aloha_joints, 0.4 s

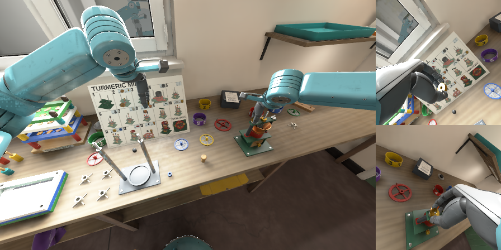R joints 119 50 -115 110 60 -77 95, 556 -283 175, 1 0 -100, 87 -50 1, 16, tips 13 29 124, 23 60 125, 5 60 125. L joints 97 33 -66 111 57 -110 80, 526 146 283, 1 0 -100, -97 -26 -1, 19, tips 15 -28 125, 23 -62 125, 6 -62 126. Torso joints 269. Base. Head 0 45. Camera 165 0 526, 71 0 -71, 0 -100 0
[1.699, 0.572, -1.158, 1.942, 0.995, -1.918, 1.396, 0.20, 0.015, -0.028, 0.125, 0.023, -0.062, 0.125, 0.006, -0.062, 0.126, 2.080, 0.869, -2.014, 1.923, 1.055, -1.344, 1.663, 0.16, 0.013, 0.029, 0.124, 0.023, 0.060, 0.125, 0.005, 0.060, 0.125, 0.269, 0.000, 0.000, 0.000, 0.001, 0.785]

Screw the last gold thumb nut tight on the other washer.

[1.699, 0.572, -1.157, 1.942, 0.995, -1.917, 1.396, 0.04, 0.014, -0.035, 0.123, 0.023, -0.059, 0.124, 0.007, -0.058, 0.124, 2.079, 0.868, -2.013, 1.922, 1.058, -1.343, 1.661, 0.03, 0.012, 0.028, 0.124, 0.023, 0.061, 0.125, 0.005, 0.061, 0.125, 0.269, 0.000, 0.000, 0.000, 0.001, 0.785]
